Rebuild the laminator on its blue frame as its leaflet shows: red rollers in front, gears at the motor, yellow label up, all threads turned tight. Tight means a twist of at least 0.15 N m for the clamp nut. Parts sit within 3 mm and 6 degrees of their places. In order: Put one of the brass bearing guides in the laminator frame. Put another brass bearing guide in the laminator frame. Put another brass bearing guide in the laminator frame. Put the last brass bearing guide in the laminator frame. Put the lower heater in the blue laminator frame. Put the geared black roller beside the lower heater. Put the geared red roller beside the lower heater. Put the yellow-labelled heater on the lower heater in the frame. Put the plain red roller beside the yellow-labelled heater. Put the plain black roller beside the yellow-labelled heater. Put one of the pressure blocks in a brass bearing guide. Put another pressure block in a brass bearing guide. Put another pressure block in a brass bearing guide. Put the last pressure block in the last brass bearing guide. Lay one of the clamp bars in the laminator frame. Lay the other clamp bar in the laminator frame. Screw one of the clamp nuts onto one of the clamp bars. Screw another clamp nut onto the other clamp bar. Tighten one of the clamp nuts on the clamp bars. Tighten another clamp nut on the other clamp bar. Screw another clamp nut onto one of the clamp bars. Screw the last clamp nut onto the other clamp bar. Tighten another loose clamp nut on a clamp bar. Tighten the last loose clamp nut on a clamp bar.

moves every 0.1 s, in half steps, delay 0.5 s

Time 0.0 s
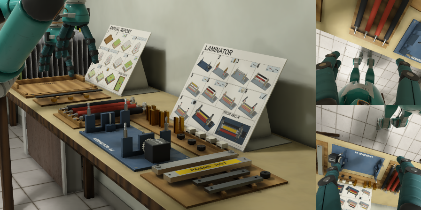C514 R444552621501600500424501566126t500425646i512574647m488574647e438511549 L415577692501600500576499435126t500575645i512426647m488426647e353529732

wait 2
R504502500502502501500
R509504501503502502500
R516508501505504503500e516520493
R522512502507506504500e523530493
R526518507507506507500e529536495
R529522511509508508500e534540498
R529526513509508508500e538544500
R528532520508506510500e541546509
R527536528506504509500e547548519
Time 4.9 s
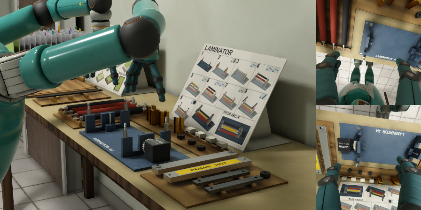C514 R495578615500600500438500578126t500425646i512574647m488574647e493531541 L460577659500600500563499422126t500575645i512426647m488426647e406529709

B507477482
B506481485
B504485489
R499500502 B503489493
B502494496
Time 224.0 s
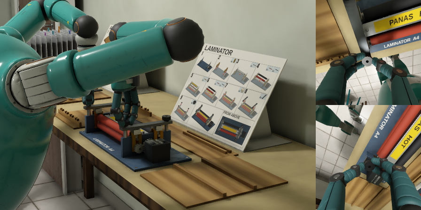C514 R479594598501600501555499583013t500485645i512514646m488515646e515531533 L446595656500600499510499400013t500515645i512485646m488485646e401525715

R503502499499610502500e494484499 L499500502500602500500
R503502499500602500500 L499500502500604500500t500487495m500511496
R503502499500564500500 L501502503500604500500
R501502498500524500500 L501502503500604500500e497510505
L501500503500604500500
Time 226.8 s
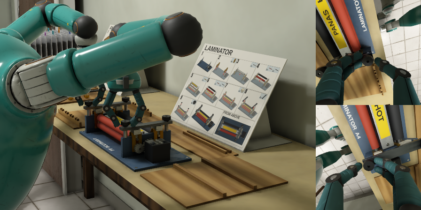C514 R479594598501600500596499527028t500476645i512522646m488522646e514528533 L446595657500600500403500474028t500523646i512478646m488478647e402531717

R500502500500392500500 L503500499500394500500
R502500501500392500500e503510502 L502500501500392500500e499486494
R502500501500392500500 L502500501500392500500
R500500500500394500500 L500500500500392500500
R502502501500394500500 L502500501500394500500e499488494
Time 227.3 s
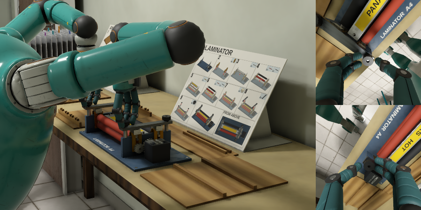C514 R480594598500600500518499598029t500476645i512522646m488523647e516533533 L446595656501600499480499402030t500524646i512477646m488477647e401527716

R502500501501392498500 L502500501500394500500
R500500500501392498500e502510504 L502500501500392500500e496486495
R499500502498392499500 L500500500500392500500
R501500503498392499500 L499500502500394500500
R501500503500392500500e502514504 L499500502500394500500e496488495
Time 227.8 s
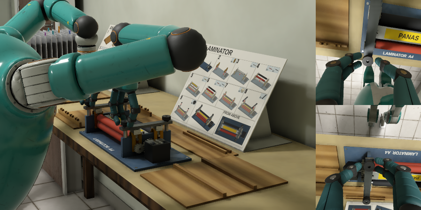C514 R480594598500600500434500575029t500476645i512522646m488523647e517536533 L446595657500600499565499424030t500524646i512477646m488477647e401525715

R499500502500392500500 L499500502500394500500
R499500502500392500500 L500500500500392500500
R499500502500394500500e502514504 L499500502500392500500e496486495
R500500500500394500500 L499500502500394500500
R498500499500392500500 L499500502500394500500
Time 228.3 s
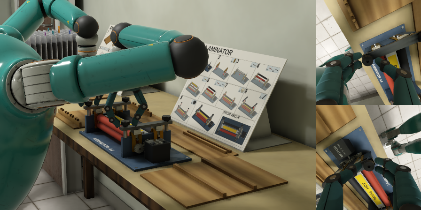C514 R480594599501600500404501473029t500476645i512523646m488523647e518541535 L447595657500600499597500524030t500524646i512477646m488477647e400521713

R497502501500392500500e503514507 L497500501500392500500e495486492
R497500501500392500500 L498500499500392500500
R498500499500400500500 L498500499500400500500
R500500500500438500500 L500500500500438500500
R500500500500478500500 L500500500500478500500
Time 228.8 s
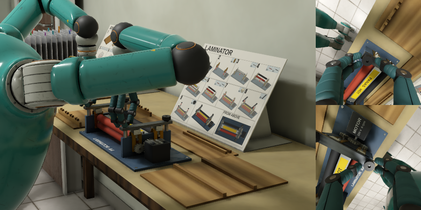C514 R480594599500600500471500404029t500476645i512523646m488523647e519546536 L446595657500600500532500595030t500524646i512477646m488477647e399518712

hold
hold
R500500500500504500500t500504500i500497501m500495500 L502500501500504500500t500496500i500504500m500504500
R500500500500508500500t500510500i500491501 L502500501500508500500t500495500i500510500m500510500
R500500500500512500500t500505500i500494500m500494500 L502500501500512500500t500495500i500506500m500505500
